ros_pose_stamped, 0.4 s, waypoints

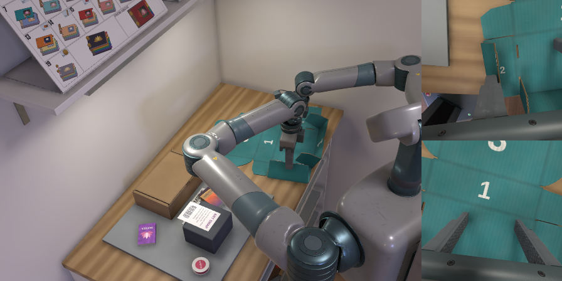R 690 -201 17, 18 19 -97, 73 -68 0, 92. L 519 -78 69, 0 1 -100, 64 -77 -1, 0. Base. Camera -317 651 1161, 67 -35 -66, -53 -84 -9
right_pose: {position: {x: 0.6904, y: -0.2010, z: 0.0173}, orientation: {x: -0.909, y: -0.396, z: -0.119, w: 0.051}}
right_gripper: {position: 0.0918}
left_pose: {position: {x: 0.5187, y: -0.0782, z: 0.0694}, orientation: {x: -0.940, y: -0.342, z: 0.001, w: 0.003}}
left_gripper: {position: 0.0000}
base: {forward: 0.0000, left: 0.0000, turn_left: 0.000}

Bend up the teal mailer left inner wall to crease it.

right_pose: {position: {x: 0.6896, y: -0.2020, z: 0.0050}, orientation: {x: -0.910, y: -0.395, z: -0.116, w: 0.052}}
right_gripper: {position: 0.0923}
left_pose: {position: {x: 0.5251, y: -0.0641, z: 0.0765}, orientation: {x: -0.940, y: -0.342, z: 0.000, w: 0.001}}
base: {forward: -0.0002, left: 0.0001, turn_left: 0.000}
